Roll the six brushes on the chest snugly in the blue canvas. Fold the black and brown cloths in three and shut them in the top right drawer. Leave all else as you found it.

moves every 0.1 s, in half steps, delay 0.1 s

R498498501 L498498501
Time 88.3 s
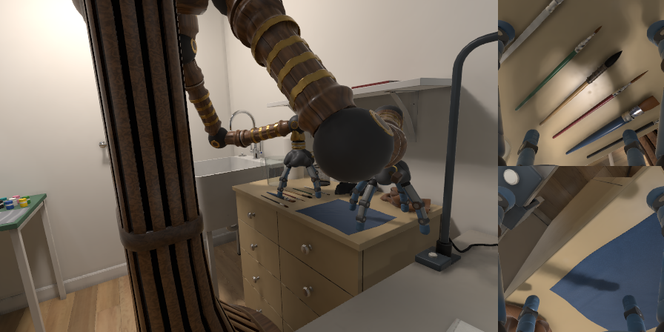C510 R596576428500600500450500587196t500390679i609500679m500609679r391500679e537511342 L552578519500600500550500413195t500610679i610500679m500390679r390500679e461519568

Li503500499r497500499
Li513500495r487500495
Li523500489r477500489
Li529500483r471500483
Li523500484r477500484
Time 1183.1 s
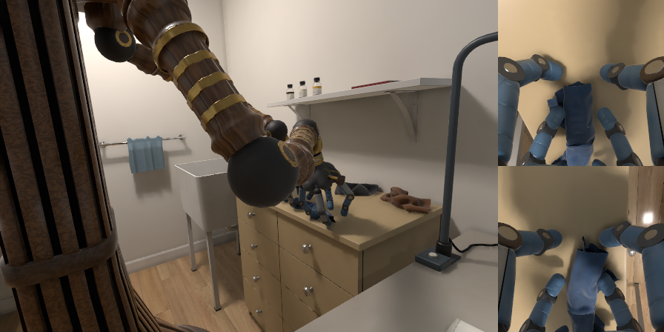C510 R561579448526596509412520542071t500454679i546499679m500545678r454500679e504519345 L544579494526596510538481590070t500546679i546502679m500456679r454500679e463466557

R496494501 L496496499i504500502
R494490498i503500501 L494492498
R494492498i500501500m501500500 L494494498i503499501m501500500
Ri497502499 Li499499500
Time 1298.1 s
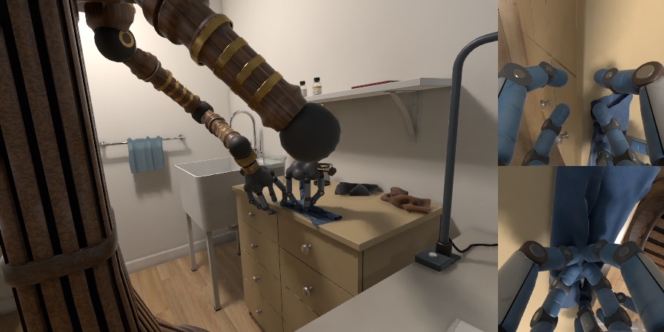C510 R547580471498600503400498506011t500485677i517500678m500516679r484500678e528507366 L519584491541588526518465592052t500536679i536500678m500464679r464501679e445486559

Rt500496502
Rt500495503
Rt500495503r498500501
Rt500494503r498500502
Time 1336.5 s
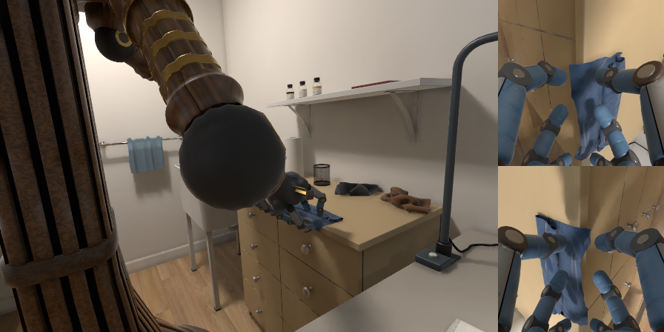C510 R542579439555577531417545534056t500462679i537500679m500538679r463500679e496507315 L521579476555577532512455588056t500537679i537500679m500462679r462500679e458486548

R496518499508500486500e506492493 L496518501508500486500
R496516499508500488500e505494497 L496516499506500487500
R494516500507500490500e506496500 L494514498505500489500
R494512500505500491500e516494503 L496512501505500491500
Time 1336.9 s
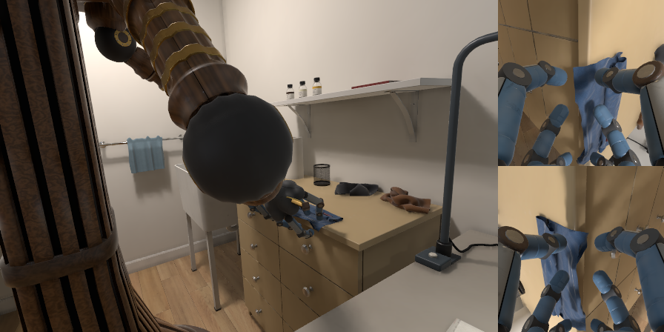C510 R541583439563569536423551537056t500462679i537500679m500538679r463500679e497506314 L520583476563569536507449586056t500537679i537500679m500462679r462500679e458490544

R498508501504500493500e527488506 L498510501504500493500
R498506499e524490505
Re512496503
hold
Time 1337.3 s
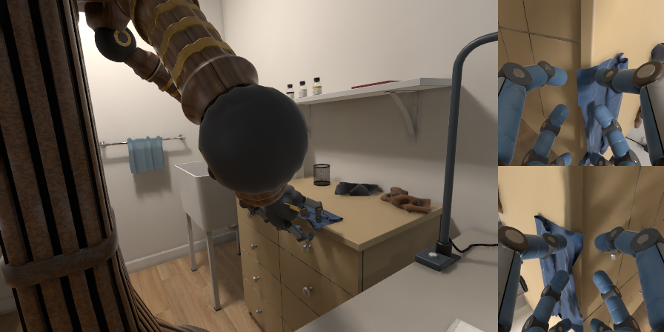C510 R542584439564567537424552538056t500462679i537500679m500538679r463500679e501504314 L520584476564567537506447585056t500537679i537500679m500462679r462500679e458492543

hold
R507496496498500499500 L497498510500498500500
R516496488498502501500 L496498520499498502500
R519496485498502501500 L497498524499498504500
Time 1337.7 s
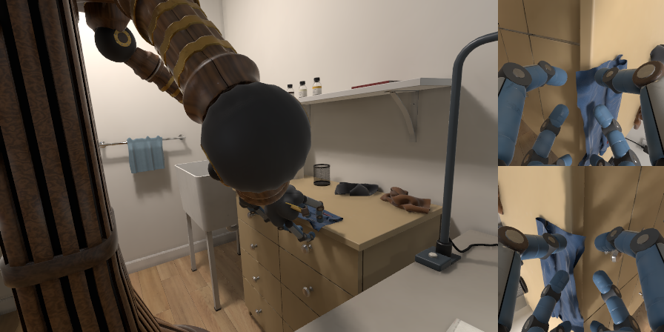C510 R544584437564568536424552538056t500462679i537500679m500538679r463500679e502503314 L520583479563568537506448585056t500537679i537500679m500462679r462500679e457491544

R519496487496502501500 L499496525501498504500
R520496487496502501500 L499496525501498504500
R519496487498502501500 L500496523
R510502493498502501500 L500502515499498502500
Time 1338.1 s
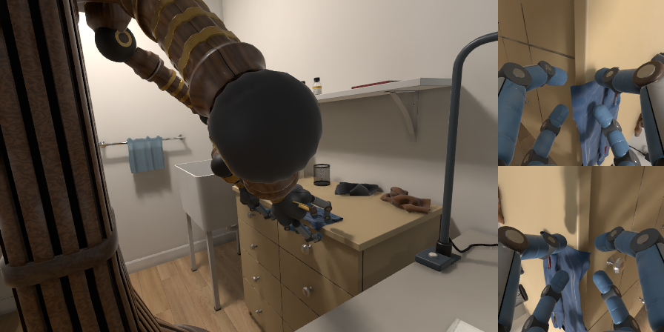C510 R548583435564569533424552538056t500462679i537500679m500538679r463500679e505501313 L520583484561569538506448585056t500537679i537500679m500462679r462500679e456489547

R504506499 L498506506
R501508502 L499508502
R501508502 L501508502
R501506502499500502500 L501508502499500502500
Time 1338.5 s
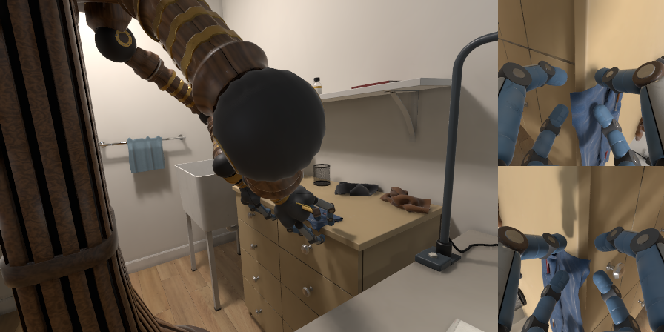C510 R549585435564570533424552538056t500462679i537500679m500538679r463500679e505501314 L521585484561570539506448585056t500537679i537500679m500462679r462500679e456489547

R501506502 L501508502
R501508502 L501508502
R499508502 L500506500
R496504499 L496504499
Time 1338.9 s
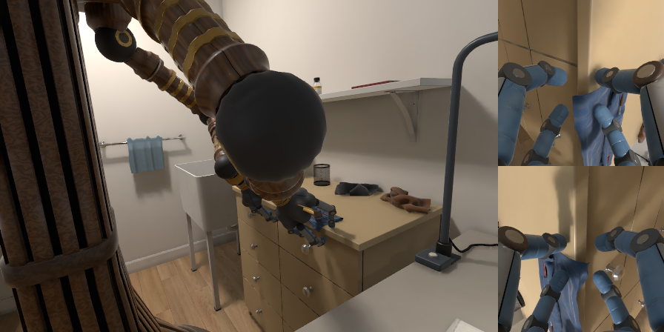C510 R550587435563570533423552538056t500462679i537500679m500538679r462499679e505501314 L522587485560570538506448585056t500537679i537500679m500462679r462501678e456490547

R495504496498500501500 L494502500
R493502496e496502501 L492502500
R493502496r501503499 L492500498r502497500
R491502495r503504499 L490500497r503496500
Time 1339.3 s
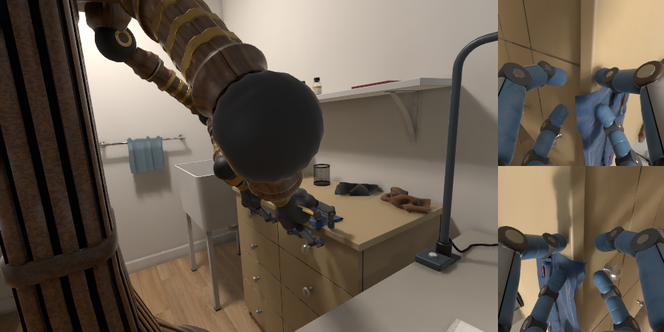C510 R549587434563570533423552538056t500462679i537500679m500538679r460497680e504501314 L521587484560570538506448585056t500537679i537500679m500462679r460502679e455490547

R491500495r503505498 L490498497r504496500
R492492498501500498500r505505498 L494492498500500500500r505495500
R496486499501500496500r505505498 L496486499501500498500r505496499
R498482501501500496500 L498482501503500497500r504497499
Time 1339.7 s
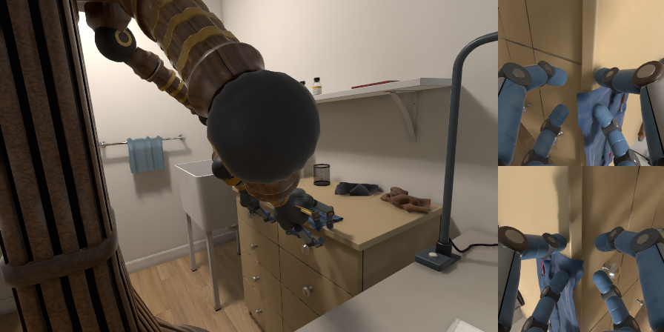C510 R548585434564569533424553538056t500462679i537500679m500538679r463502678e503501313 L520585484561569539506448585056t500538679i537500679m500462679r464498679e455490547

R498482501501500496500r500499501 L499482502503500497500r500501500
R498488501r499498501 L499488502r498502500
L498494499501500498500
Rr499499500 L498498499
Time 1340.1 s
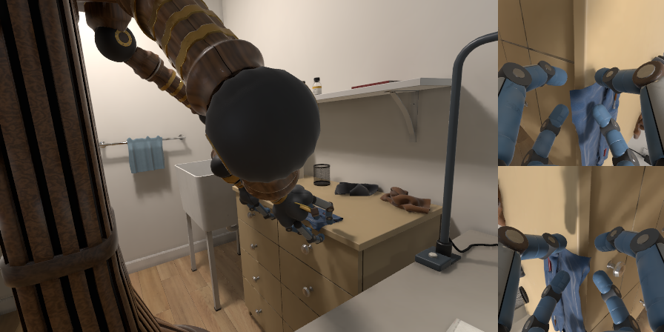C510 R548583434565568533425553538056t500462679i537500679m500538679r463501679e503501312 L520583484562568539505447584056t500538679i537500679m500462679r463499679e456489547

hold
Ri501500500m500501500 Lm500501500
R498498499t500494500i507500500m500506500r494499500 L498500501t500506500i506500500m500495500r495500500
R498500499501498498500t500488500i512500500m500512500r488500500 L497500503501500498500t500511500i511500500m500489500r489500500
R501502498t500486500i515500500m500515500r485500500 L497502503t500515500i515500500m500485500r485500500
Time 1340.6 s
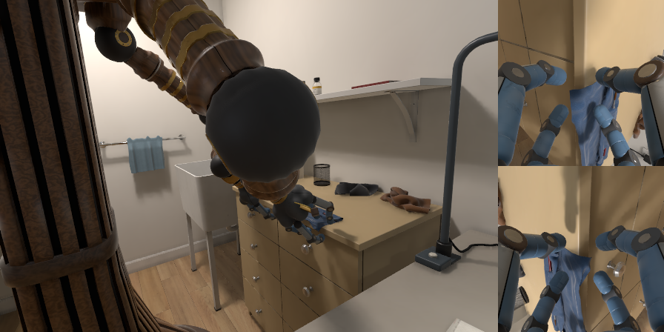C510 R548583434565568534425554538067t500456679i543500679m500543679r457500679e503501312 L520583484562568539505446584066t500543679i542500679m500458679r458500679e456489547

R502502499503500497500t500490500 L496504505501502496500
R503504497503500497500 L498504506
R501504496503498497500 L498504506501500496500
R503504497503498497500 L498504506501500496500
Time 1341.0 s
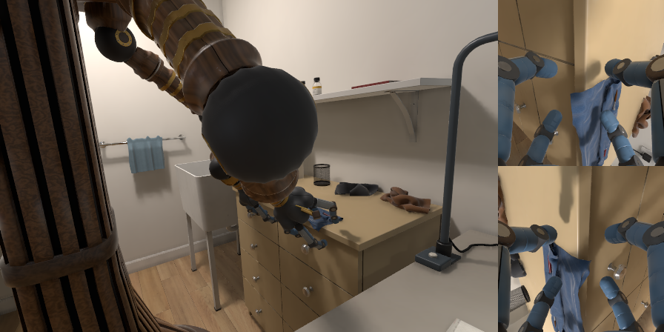C510 R549584433566566536425554539088t500446679i554500679m500554679r447500679e502500311 L520584485564566540504446584087t500554679i553500679m500447679r447499679e455490547

R502504499503500497500 L496506505501502496500
R501504498503500497500 L498504508502502494500
R501504498503498497500 L498504508
R503504497503498497500e485506494 L496504505501502496500
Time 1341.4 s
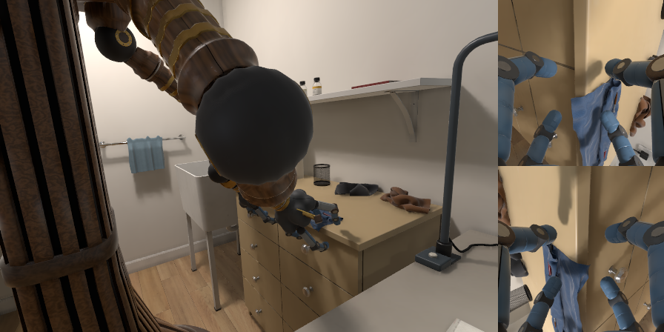C510 R550586433568563538426555539088t500446679i554500679m500554679r446500679e501501310 L520585486566564540503445583087t500554679i553500679m500447679r447499679e455490547

R503504497e473514494 L496504505499502496500
R502500499503498497500e482508497 L498502506499500496500
R502498501e506496502 L499502504
R502500501e513494504 L498502501501500498500
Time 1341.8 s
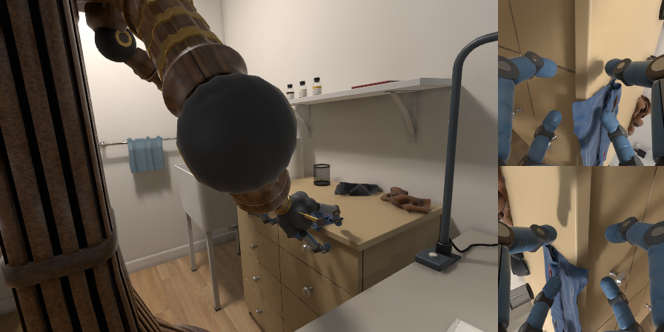C510 R551586433568562539427556540088t500446679i554500679m500554679r446500679e498502309 L520586487568562539502445583087t500554679i553500679m500447679r447499679e454491547

Re509498505
hold
hold
hold
hold
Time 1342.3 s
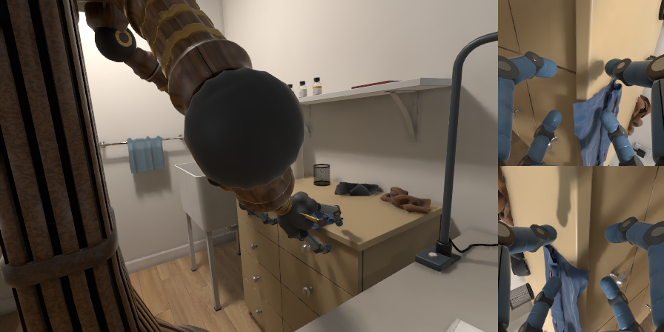C510 R552586433568562539427556539088t500446679i554500679m500554679r446500679e499501310 L520586487568561539502445583087t500554679i553500679m500447679r447499679e454491547

R496502499496502505500 L498502501499500502500
R494506498493502510500 L500508500498498506500
R496506501490502512500 L500510500500498506500
R498506501490502512500 L498510499498498506500
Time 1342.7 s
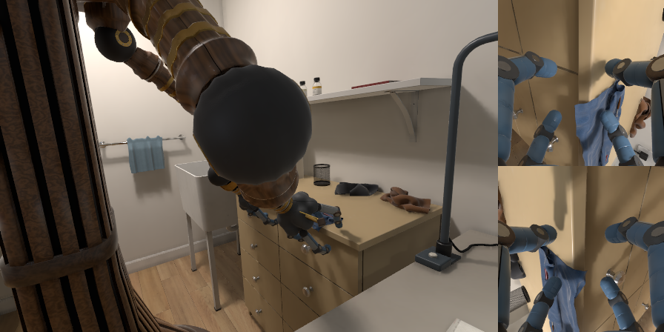C510 R551588432565567536424553538088t500446679i554500679m500554679r446500679e502500311 L520588487566564540503445583087t500554679i553500679m500447679r447499679e454491547

R498504501490502512500 L498508499498498506500
R496504501490502512500 L498508501498498506500e507496498
hold
hold
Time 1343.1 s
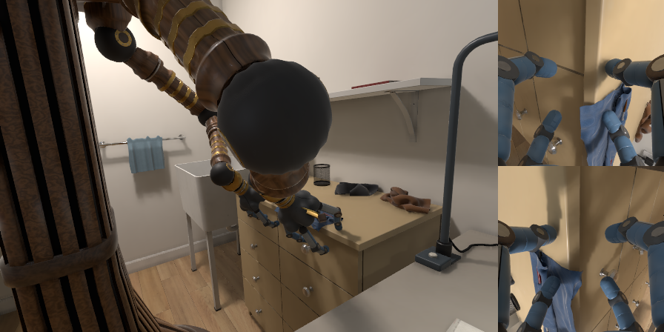C510 R551589432560573531421549536088t500446679i554500679m500554679r445498678e507499313 L520590487564566540504446584088t500554679i553500679m500447679r444502679e455491546

R498504499498500501500 L498502501
R495504496r502504501 L496502501r503497500
R493504496
R491502495r504506500 L494502498r504496500
R490502497 L492502498r504495499
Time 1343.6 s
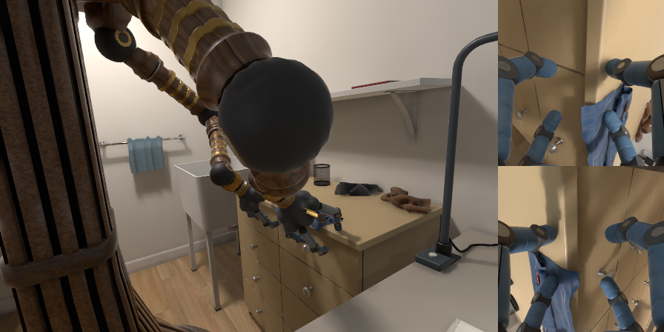C510 R550589432560574531421549536088t500446679i554500679m500554679r443497680e506499313 L520590487564566540504446584088t500554679i553500679m500447679r444502679e455491546

R490502497r506507499 L492502498r505495499
Rr507507499 Lr506494499
R494502498r507508499 Lr507494499
Rr508508499 Lt500500499r508493498
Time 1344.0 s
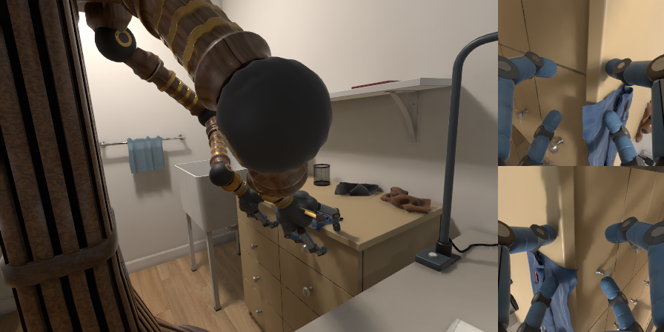C510 R549589431560574531421549537088t500446679i554500679m500554679r443498680e506499312 L519590487564566540503446584088t500554679i553500679m500447679r443502679e455491546

Rr509508498
Rr509509498 Lr508493498
R496500499r510509498 L496500501r509493498
R496496499r510509498 L496494501
R496492499r510508498 L496488499r509493498
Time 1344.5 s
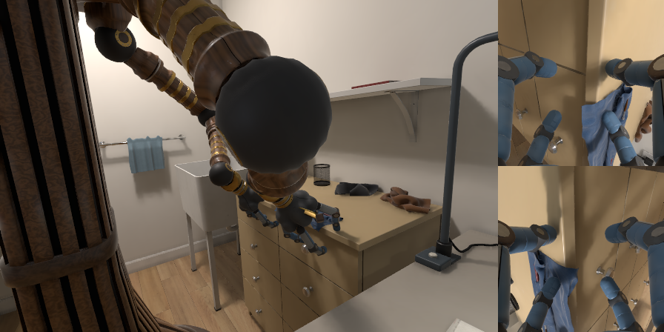C510 R549588431560574531421549537088t500446679i554500679m500554679r445501679e506499312 L519589487564566540503446584088t500554678i553500679m500447679r446499679e455491547

R498488499 L496486499
R502490501499500498500r507503498 L499490502502500501500r504498499
R507494504504498495500r503502499 L503494505502502494500r498503501
R510496507507496492500r495495501 L507496506503504490500r495505502
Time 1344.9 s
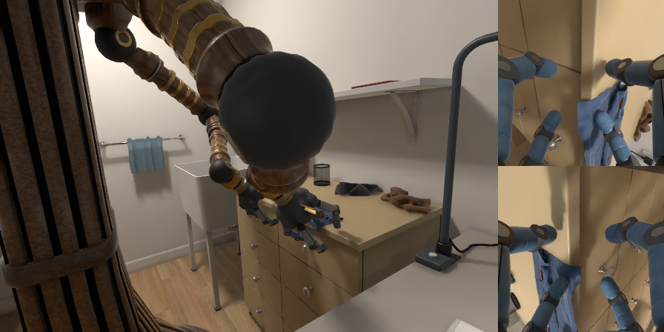C510 R550586431561573532421550536088t500446679i554500679m500554679r454507677e506498312 L519587487565565540504445584088t500554678i553500679m500447679r452495677e455490547

R512498508509496492500r493494502e485506495 L508496509503504488500r494505502
R508498507506498493500r494494501 L505498506503502490500
Lr498501500
hold
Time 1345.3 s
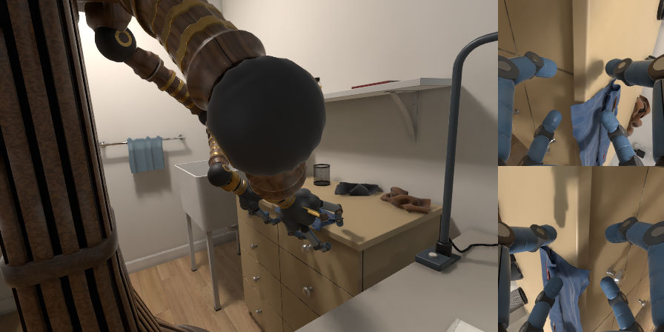C510 R552586433563568536423552537088t500446679i554500679m500554679r447501679e504499311 L521587488569560540502444583088t500554678i553500679m500447679r447500679e455490547

L499498502
hold
hold
R504498501501500498500 L499498502
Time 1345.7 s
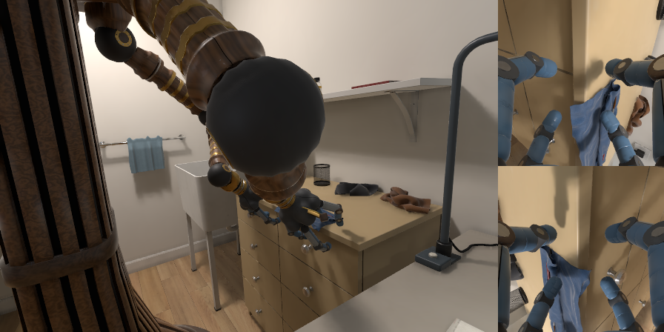C510 R552586433563568536423552537088t500446679i554500679m500554679r447500678e504499311 L521587488569560540502444583088t500554678i553500679m500447679r446500679e455490547

R510498503 L503496503
R512500503502500499500 L508494502499500502500
R511500505 L508494502
R509498505501500498500 L505494504
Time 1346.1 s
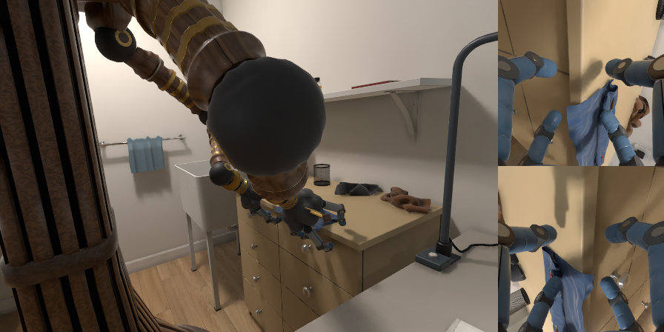C510 R555586434564567537424552538088t500446679i554500679m500554679r447500678e504499311 L523586488568561540502444583088t500554678i553500679m500447679r446500679e456489547

R505496504 L503496503498500499500
R503494503 L503496503
R503494503 L503494503
R501492502 L503492503499500502500
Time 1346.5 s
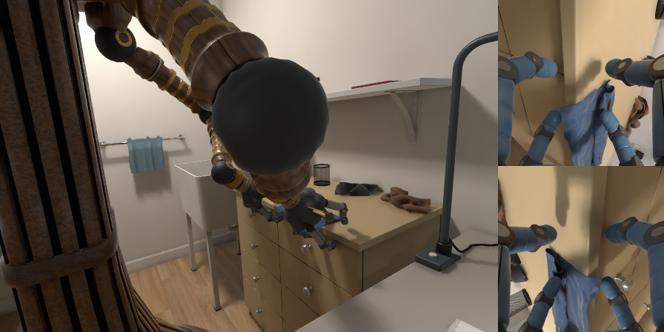C510 R556585434564567537424553538088t500446679i554500679m500554679r447500678e505499312 L524585489569561539502444583088t500554678i553500679m500447679r446500679e456488548

R499490502499500502500 L501492502
R499490502 L499490502499500502500
R499490502499500502500 L498490501
R498488501498500501500 L498490501499500502500
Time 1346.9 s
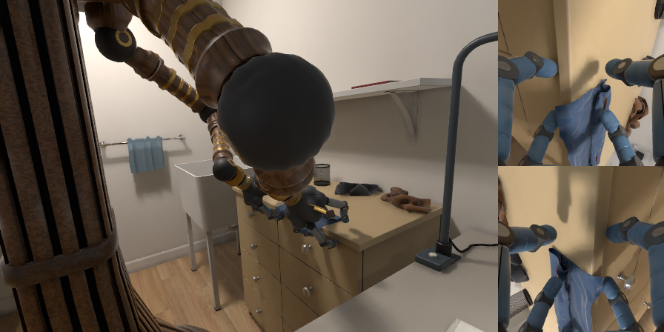C510 R557584434563568537423551538089t500446679i555501679m500555679r447500678e507498312 L525583489567563539503445583088t500554678i553500679m500447679r446500679e456487549

R498488501i498499499 L498490501
R499488502499500502500m499499500 L499490502498500501500
R499490502499500502500 L499490502
Ri498499499m499498500
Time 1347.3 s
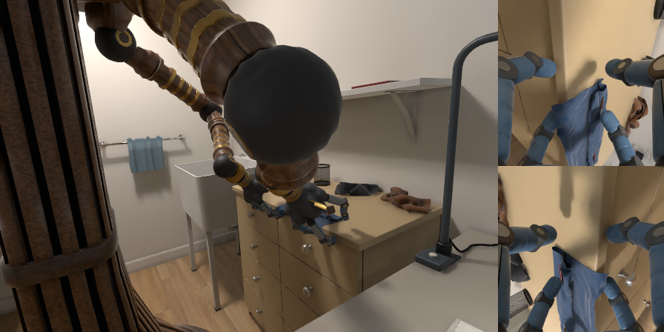C510 R557582434562570536422551537089t500446679i555501679m501555679r447500678e508496312 L525581489567564538504446584089t500554678i555498680m502445679r446500679e456486550

Li499502499m498501499
Ri497498499 L496496499500500500500
Li498503499m497502499
Rt500503500i499498500m499498499r502500500 Lt500498501m497501500r503500500
R494496500t500505500i500499500m499499499r504500500 L493496496t500496501i499502500m498501500r505500500
R490498499 L492498493r505500500
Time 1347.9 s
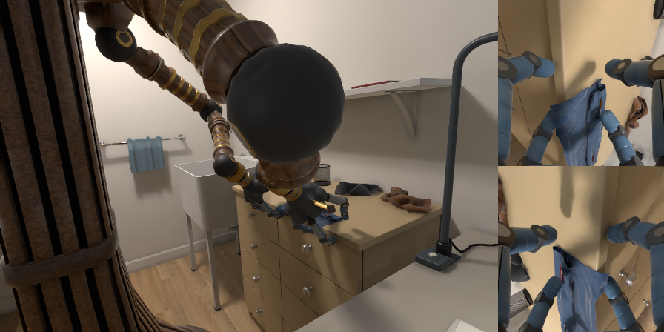C510 R556582434562569536422551537086t500450679i556501679m501555679r449500678e508496312 L524581489567564538504446584087t500551679i555500679m501445679r450500679e456486550

R489498501t500505500i500499500m499499500r504500500 L492498491t500494500r505500500
R489498501t500505500m499500500r504500500 L495500494t500494500r505500500
R491498502t500505500r504500500 L497500495t500494500r505500500
R493498504t500505500r504500500 L499498496t500494500r505500500
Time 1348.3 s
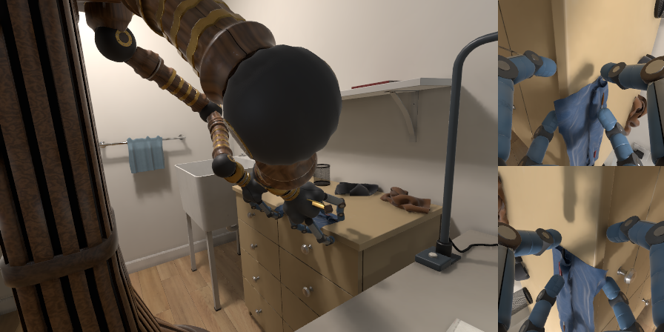C510 R555582435563569536422551537079t500456679i556500679m500555679r454500678e508497312 L524581487567564538504446584079t500544679i555500679m500445679r455500679e456486549

R493498504t500505500r504500500 L499498496t500494500r505500500
R493498502t500505500r504500500 L497498495t500494500r505500500
R493498502t500505500r504500500 L495498494t500494500r505500500
R493498502t500505500r504500500 L497498495t500494500r505500500
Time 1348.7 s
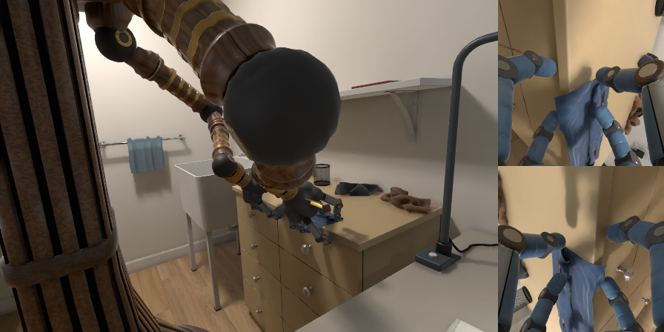C510 R554582435562569536422551537073t500462679i556500679m500555679r458500678e508497312 L524581486567564538504446584072t500537679i555500679m500445679r461500679e456487549

R491498504t500504500r504500500 L497498495t500494500r505500500
Rt500504500r504500500 L497498495t500494500r505500500
R493496502t500504500r504500500 L497498495t500494500r505500500
R493496502t500504500r504500500 L497496497t500494500r506500500
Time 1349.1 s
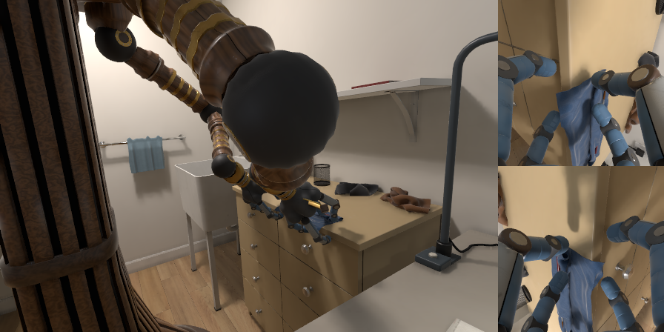C510 R553581436562569536422551537068t500467679i556500679m500555679r462500678e508498312 L524581485567564538504446584065t500530679i555500679m500445679r466500679e457487548

R491496504t500504500r504500500 L497496497t500494500r506500500
Rt500504500r504500500 L497498495t500494500r506500500
R493498504t500504500r504500500 L497498495t500494500r506500500
R493498504t500504500r504500500 L497498495t500494500r506500500
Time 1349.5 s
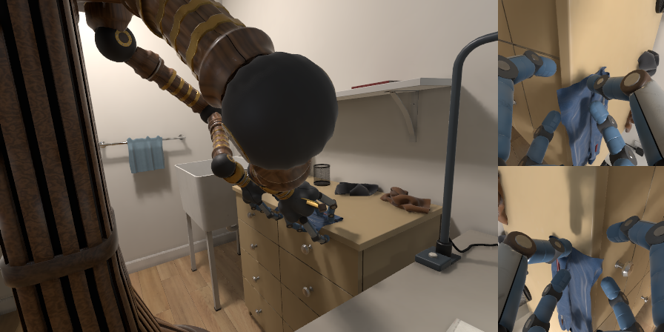C510 R551581436562569536422551537063t500473679i556500679m500555679r468500678e507498313 L524581484567564538504446584057t500521679i555500679m500445679r474500679e457488547

R491498504t500504500r504500500 L497500495t500494500r506500500
R493500502t500504500r504500500 L497502495t500494500r506500500
R493502502t500505500r504500500 L497502495t500494500r506500500
R493502504t500505500r504500500 L495502494t500494499r506500499
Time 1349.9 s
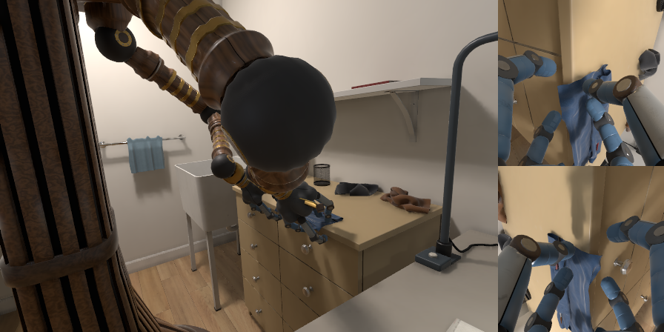C510 R550582436562569536422551537058t500477679i556500679m500555679r471500679e507499313 L524581483567564538504446584050t500515680i555500679m500445679r480500680e457489546

R493502504t500505500r504500500e494508505 L495502494t500494499r507500499
R493502502t500505500r504500500e493508502 L497502495t500494500r506500500
R493500502t500505500r505500500 L499502496t500495500r505500500
R493500502t500505500r505500500 L497502495r506500500
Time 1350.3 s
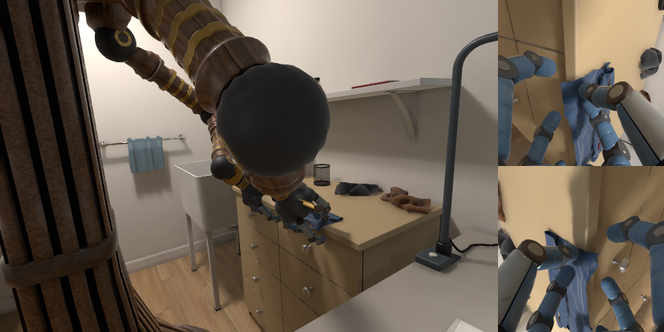C510 R549582437562569536422551537052t500484679i556500679m500555679r476500679e506500313 L524582482567564538504446584044t500508680i555500679m500445679r486499680e458490545

R493502502t500505500r505500500 L497502495r507501499
R493502502t500505500r505500500 L497502495r508501499
R493500502t500505500r505500500 Lt500495498i495500499m500505499r507501496
Rt500505500r505500500 L498500499t500494497i493500499m500507499r508501495
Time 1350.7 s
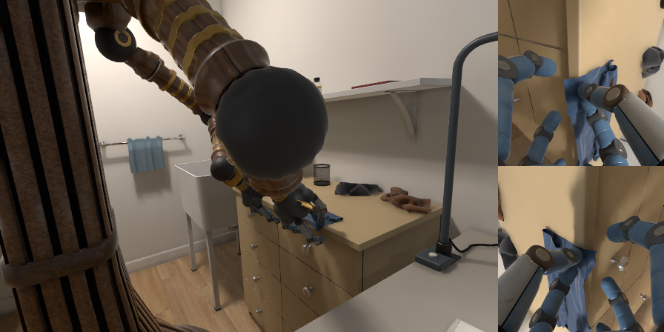C510 R548583438562569536422551537046t500490679i556500679m500555679r482500679e505501314 L523583480567564538504446584042t500508680i554500679m500446679r488499681e458490544

R496500501t500504500r505500500 Lt500498499i495500500m500505500r506501498
Rt500503500r506500500 Li496500500m500504500
Rt500505500r506499499 Lt500500499i496500500m500504500r506502498
Rt500506500r507499499 Lt500495499i495500500m500505500r510502498
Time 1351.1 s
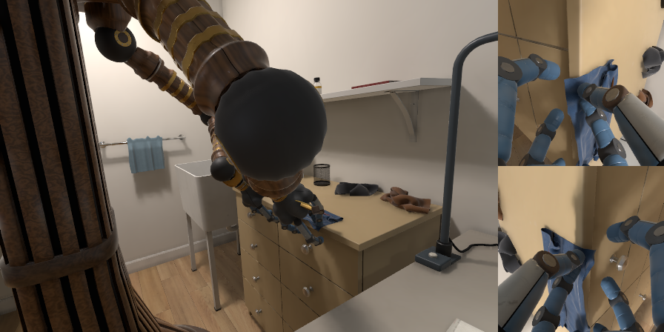C510 R548583437563569536422551537042t500493681i556500679m500555679r486501680e505501314 L523583480567564538504446584035t500508680i547500679m500453679r488498682e458490544

Rt500503500r508499499 Lt500493500i495500500m500504500r511502498
Rt500501498r509499499 Li496500500m500504500
Rr511499499 Li495500500m500505500
Rt500504498i499500500m500499500r512499498 Li496500500
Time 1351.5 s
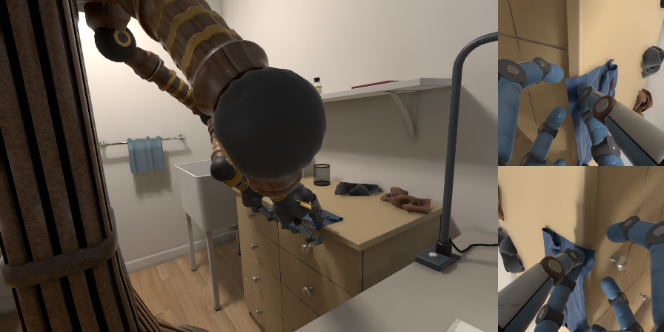C510 R548583437563569536422551537043t500492681i556500679m500555679r488501683e505501314 L523583480567564538504446584030t500507683i542500679m500458679r489498684e458490544

R499500502t500511496i493500498m500493498r513499491 Li496500500m500504500
Rt500512496i492500498m500492498r514499490 Li495500500m500505500
Ri493500499m500493499
Rt500509496i496500500r515496492 Li495500500m500505500
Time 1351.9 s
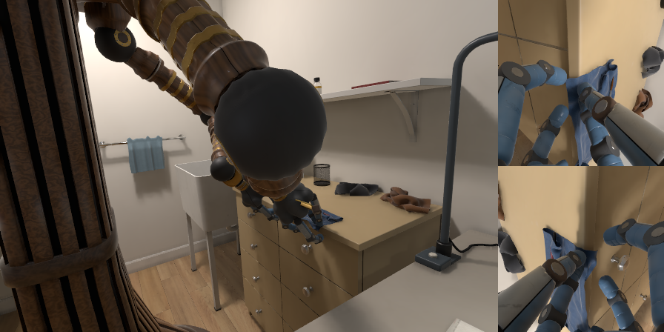C510 R548582438563569536422551537031t500497681i548500677m500547677r488505682e505501314 L523583480567564538504446584024t500507683i536500679m500463679r489498684e458490544

Rm500497500r516495493 Li495500500m500505500
Ri498500500r517495494 Li495500500m500505500r508502496
Li495500500m500505500
Ri498500500m500499500r517495493 Li495500500m500505500
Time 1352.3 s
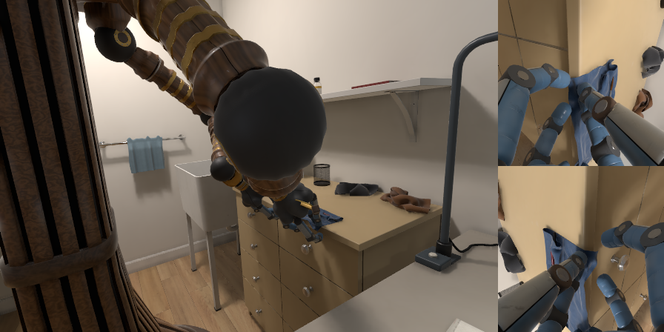C510 R548582438563569536422551537028t500497681i546500677m500545677r489505684e505501314 L523583480567564538504446584018t500507682i531500679m500469679r488497684e458490544

Rm500499500r517495492 Li495500500m500505500r508503497
Rr517496492 Lt500497498i487500500m500513500r505503497
Rt500500499i499500500m500498500r510496495 Lt500509496i491500500m500509500r488503495
Rt500482503i496500501m500496501r492496499 Lt500524493i499500499m500501499r484504491
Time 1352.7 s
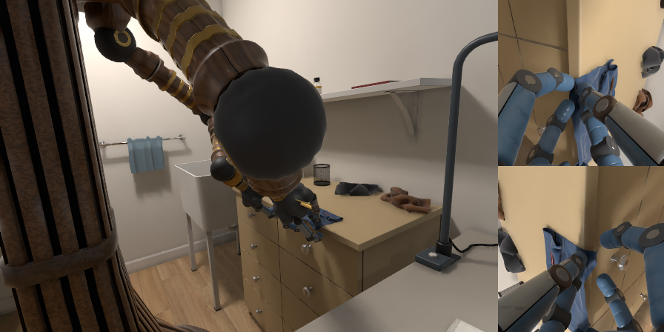C510 R548582438563569536422551537029t500495681i545500677m500544677r489504684e505501314 L523583480567564538504446584012t500511681i520500679m500479679r487499683e458490544

Rt500468499i494500502m500495502r476496496 Lt500525497i509500499m500491499r471503493
Rt500470497r472497495 L498498499t500522500i515500500m500485500r476500498
Rt500485496r477499497 Lt500513502i515500501m500485501r484499502
Rt500491498m500498500r488499499 Lr495499502
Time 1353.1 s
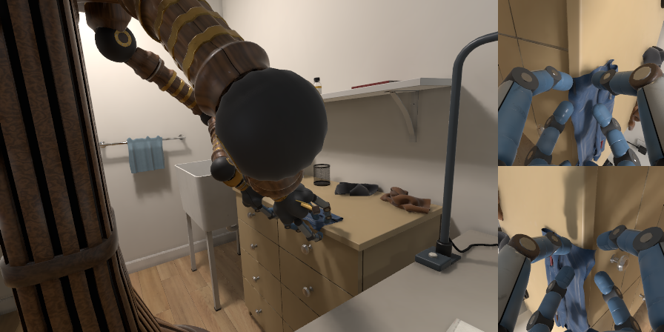C510 R548583438562569536422551537054t500466679i539500679m500540679r463500679e505501314 L523583480567564538504446584053t500538679i535500679m500465679r461500678e458490544

hold
Lm500498500
Rt500499500
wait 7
R499500498 L495500503
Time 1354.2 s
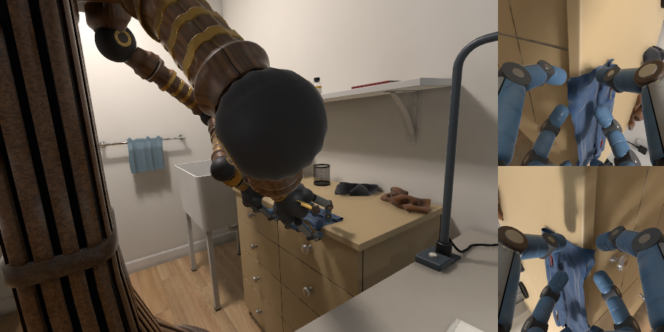C510 R548583438562569536422551537058t500461679i539500679m500539679r461500679e505501314 L523583480567564538504446584058t500539679i538500679m500461679r461500679e458490544

R498500493 L492500506
R498500491 L492500506
R500500492 L490500505
R500500492 L490502505
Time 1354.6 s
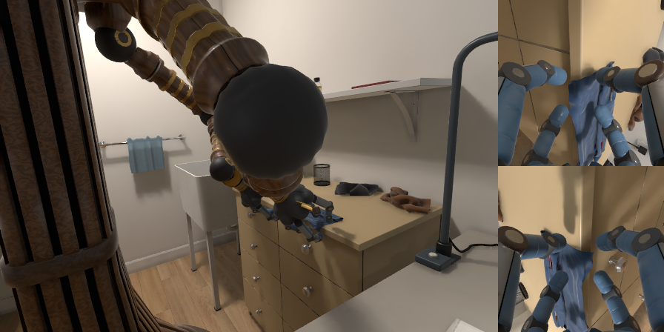C510 R548583436562569536422551537058t500461679i539500679m500539679r461500679e505500313 L522583481567564538504446584058t500539679i538500679m500461679r461500679e457490545

R500502494 L492502506
R498502493 L492500506
R498500491 L490500505
R500500492 L490500505
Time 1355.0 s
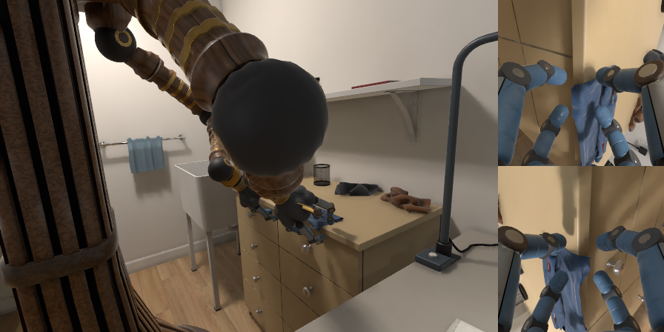C510 R549584434562569536422551537058t500461679i539500679m500539679r461500679e505499311 L521584482567564538504446584058t500539679i538500679m500461679r461500679e456490546

R500500494 L492502506
R501504496 L496504507
R504506501501500498500 L502506507501500498500
R505508506 L505508506
